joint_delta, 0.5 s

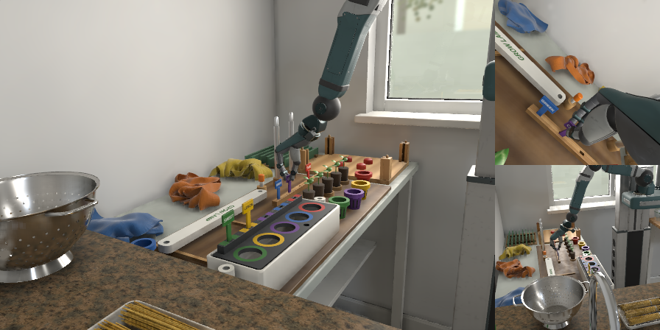R joints 91 66 95 -18 -3, 61 -591 80, -3 0 -100, 2 -100 0, 2, tips 15 37 125, 21 54 125, 4 53 126. Torso joints 824. Base. Camera 1075 -29 427, -79 -55 -26, -56 82 -4

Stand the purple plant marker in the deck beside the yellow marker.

R500373621499501498t501516495i499493497m501492497 B500500500
